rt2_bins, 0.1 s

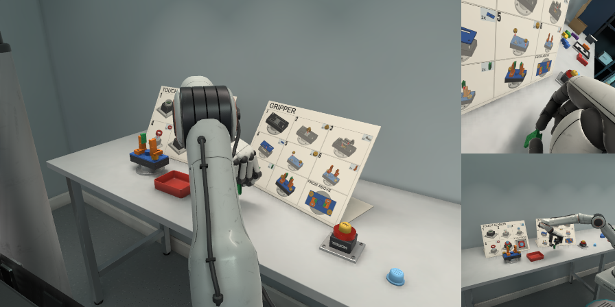R 588 291 60, 0 -4 -100, 7 -100 4, 6, tips 25 46 154, 25 83 156, 9 62 95, -14 58 84, -30 58 76. Base. Camera -176 -140 521, 80 48 -37, 51 -86 -1

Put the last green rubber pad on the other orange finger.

0 128 128 129 128 128 128 255 128 128 128 128 128 128 128 128 128 128 128 128 128 128 128 128 128 128
